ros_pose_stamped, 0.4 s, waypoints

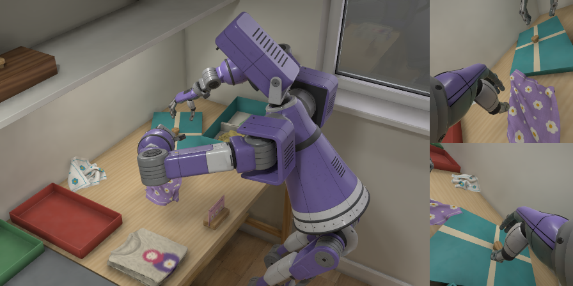R 613 -226 147, 10 4 -99, 94 33 10, 60, tips 15 9 125, 21 84 126, 4 84 125, -12 85 122. L 559 67 112, 7 -4 -100, -89 45 -8, 31, tips 15 -24 124, 21 -69 126, 4 -70 126, -12 -70 121. Base. Camera -444 1368 1281, 41 -73 -55, -87 -49 0
right_pose: {position: {x: 0.6126, y: -0.2264, z: 0.1473}, orientation: {x: 0.575, y: 0.816, z: 0.043, w: 0.030}}
right_gripper: {position: 0.0598}
right_thumb: {thumb_x: 0.0151, thumb_y: 0.0095, thumb_z: 0.1246}
right_index: {index_x: 0.0210, index_y: 0.0841, index_z: 0.1257}
right_middle: {middle_x: 0.0038, middle_y: 0.0844, middle_z: 0.1251}
right_ring: {ring_x: -0.0125, ring_y: 0.0849, ring_z: 0.1217}
left_pose: {position: {x: 0.5595, y: 0.0669, z: 0.1123}, orientation: {x: -0.524, y: 0.851, z: -0.034, w: 0.021}}
left_gripper: {position: 0.0305}
left_thumb: {thumb_x: 0.0151, thumb_y: -0.0240, thumb_z: 0.1242}
left_index: {index_x: 0.0207, index_y: -0.0694, index_z: 0.1255}
left_middle: {middle_x: 0.0040, middle_y: -0.0697, middle_z: 0.1255}
left_ring: {ring_x: -0.0122, ring_y: -0.0697, ring_z: 0.1212}
base: {forward: 0.0000, left: 0.0000, turn_left: 0.000}

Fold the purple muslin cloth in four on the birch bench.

right_pose: {position: {x: 0.6196, y: -0.2400, z: 0.1478}, orientation: {x: 0.578, y: 0.815, z: 0.043, w: 0.030}}
right_gripper: {position: 0.0601}
right_thumb: {thumb_x: 0.0152, thumb_y: 0.0099, thumb_z: 0.1245}
right_index: {index_x: 0.0210, index_y: 0.0836, index_z: 0.1256}
right_middle: {middle_x: 0.0038, middle_y: 0.0837, middle_z: 0.1251}
right_ring: {ring_x: -0.0125, ring_y: 0.0851, ring_z: 0.1217}
left_pose: {position: {x: 0.5649, y: 0.0639, z: 0.1123}, orientation: {x: -0.516, y: 0.855, z: -0.037, w: 0.025}}
left_gripper: {position: 0.0307}
left_thumb: {thumb_x: 0.0154, thumb_y: -0.0240, thumb_z: 0.1240}
left_index: {index_x: 0.0206, index_y: -0.0695, index_z: 0.1251}
left_middle: {middle_x: 0.0039, middle_y: -0.0699, middle_z: 0.1256}
base: {forward: 0.0002, left: -0.0003, turn_left: 0.000}
